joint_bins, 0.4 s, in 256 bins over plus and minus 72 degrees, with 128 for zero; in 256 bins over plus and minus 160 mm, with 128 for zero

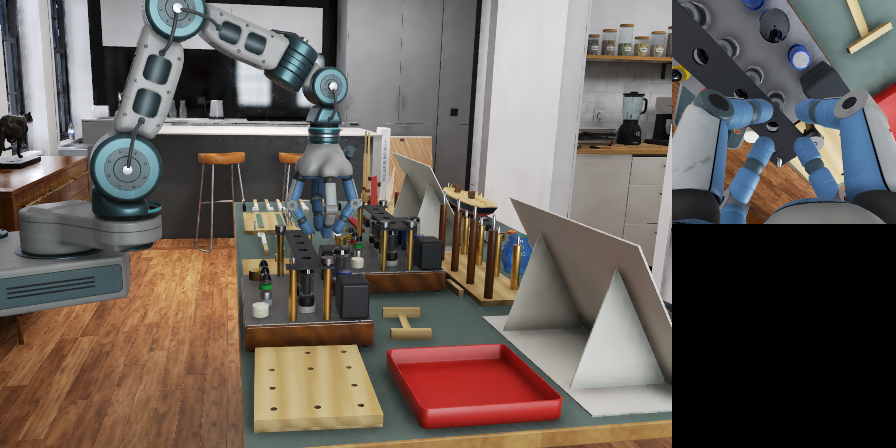R joints 59 -47 11 109 0 60 96, 491 -213 219, 0 0 -100, -31 -95 0, 37, tips 0 -28 157, 28 0 157, 0 28 157, -28 0 157. Torso joints 592. Base. Camera -113 -1197 470, 53 82 -21, 84 -54 2

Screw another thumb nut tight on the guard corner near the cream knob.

112 124 132 124 127 128 132 59 128 128 128 128 128 128 128 128 128 128 128 128 128 128 128 128
